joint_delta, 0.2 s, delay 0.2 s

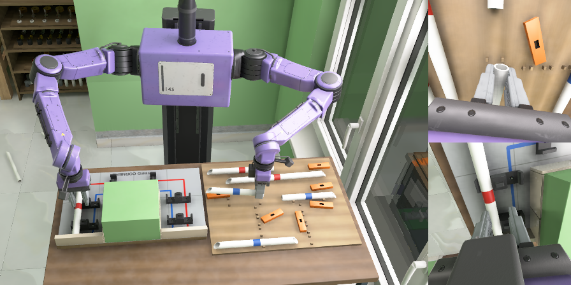R joints 116 50 51 84 86 87 -7, 564 -324 101, -1 5 -100, -12 99 5, 31. L joints 99 65 73 115 -68 -91 -16, 475 267 64, 10 -1 -100, 99 -4 10, 21. Torso joints 700. Base. Camera 1578 57 1349, -72 3 -69, 0 100 4

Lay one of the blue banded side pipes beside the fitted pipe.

R496524610563674528461503 L494444582567383650297479 B500500500
